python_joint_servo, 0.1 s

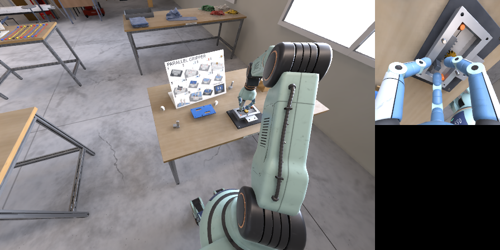R joints 33 40 81 -3 52 145, 465 -342 64, -5 -9 -99, -100 -7 6, 27, tips 0 -22 147, 19 11 147, -19 10 146. Torso joints 278. Base. Camera 41 186 658, 55 -19 -81, -32 -95 0
arm.servo_j([0.574, 0.699, 1.409, -0.044, 0.916, 2.524])
arm.gripper.move(0.027)
arm.move_thumb(0.000, -0.022, 0.147)
arm.move_index(0.019, 0.011, 0.147)
arm.move_middle(-0.019, 0.010, 0.146)
torso.move(0.278)
base.move(0.000, 0.000, 0.000)

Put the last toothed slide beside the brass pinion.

arm.servo_j([0.574, 0.665, 1.416, -0.043, 0.942, 2.522])
arm.move_middle(-0.019, 0.011, 0.146)
